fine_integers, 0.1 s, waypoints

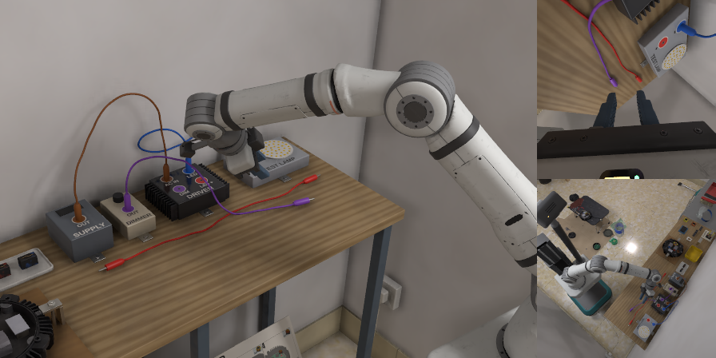R 604 259 118, 18 -65 -74, 84 -28 46, 30. Camera -402 916 850, 70 -47 -54, -54 -84 4
60423,25897,11841,20577,12646,-2567,2979

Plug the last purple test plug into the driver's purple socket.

59720,21825,9967,19050,14137,-6341,2979
